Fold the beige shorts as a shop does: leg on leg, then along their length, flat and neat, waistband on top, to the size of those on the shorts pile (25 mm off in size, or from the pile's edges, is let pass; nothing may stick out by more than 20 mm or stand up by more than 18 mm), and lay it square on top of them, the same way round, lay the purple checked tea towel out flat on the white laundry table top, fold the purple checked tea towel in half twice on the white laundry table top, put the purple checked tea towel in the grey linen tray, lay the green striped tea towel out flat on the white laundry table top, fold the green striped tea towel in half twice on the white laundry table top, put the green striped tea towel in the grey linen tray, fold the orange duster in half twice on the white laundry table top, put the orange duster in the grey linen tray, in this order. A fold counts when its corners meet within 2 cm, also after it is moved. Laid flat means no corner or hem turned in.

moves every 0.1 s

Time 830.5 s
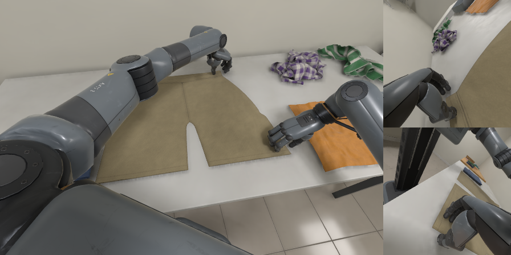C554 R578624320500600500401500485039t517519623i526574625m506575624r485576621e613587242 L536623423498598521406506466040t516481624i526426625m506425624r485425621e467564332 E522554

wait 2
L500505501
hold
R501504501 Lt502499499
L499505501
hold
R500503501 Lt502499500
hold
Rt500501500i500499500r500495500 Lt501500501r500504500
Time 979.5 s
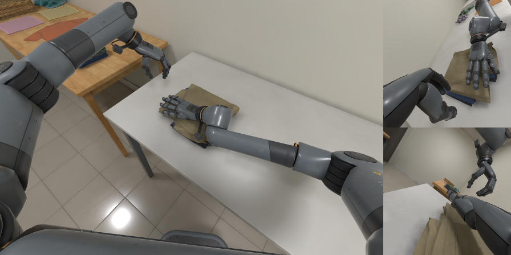C553 R485639366467591526430458558027t558603574i533640600m506653602r478644597e588590286 L466605400500600500401500487039t517481624i526425625m506425624r485425621e418554314 E506553

R492500511
R496504506
R498508502
R500511500
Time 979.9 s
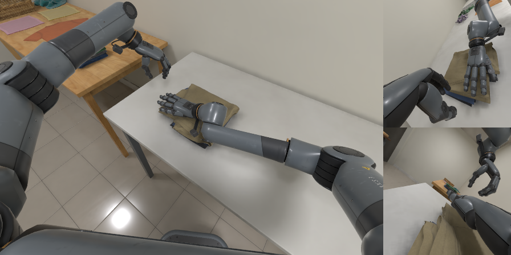C553 R483640370467591526430458558027t558603574i533640600m506653602r478644597e584591288 L466605400500600500401500487039t517481624i526425625m506425624r485425621e418554315 E506553

R500511499
R500507499
hold
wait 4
R501500501
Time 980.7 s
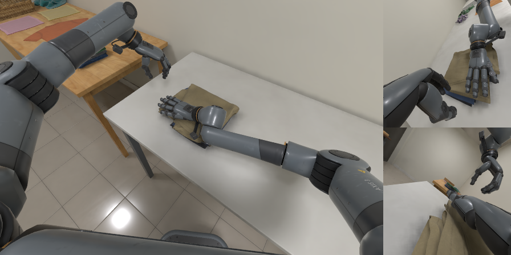C553 R483643370467591527430458558027t558603574i533640600m506653602r478644597e583592287 L466605400500600500401500487039t517481624i526425625m506425624r485425621e418554315 E506553

hold
hold
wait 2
R500502500
R500504500
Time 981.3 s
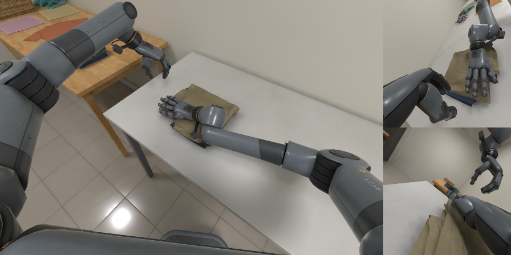C553 R483644370467591527430458558027t558603574i533640600m506653602r478644597e583592288 L466605400500600500401500487039t517481624i526425625m506425624r485425621e418554315 E506553

R500505499
R500505499
R500504500
R499504500
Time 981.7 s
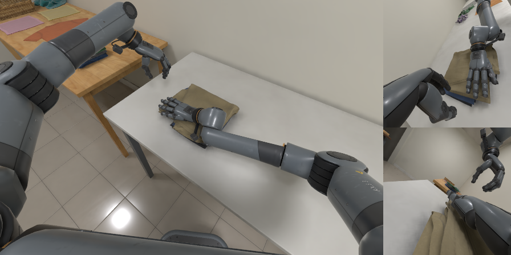C553 R483646370467591527430458558027t558603574i533640600m506653602r478644597e582593287 L466605400500600500401500487039t517481624i526425625m506425624r485425621e418554315 E506553

R499505499
R500505500
R501504500
R500504500
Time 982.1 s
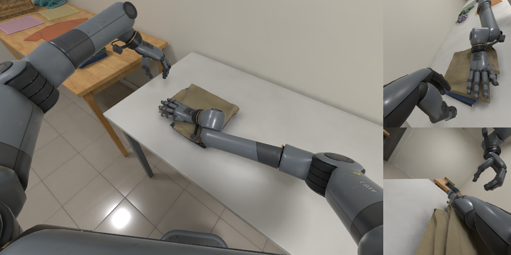C553 R483648370467591527430458557027t558603574i533640600m506653602r478644597e582595287 L466605400500600500401500487039t517481624i526425625m506425624r485425621e418554315 E506553

R500504500
R500504500
R500505500
R500505500
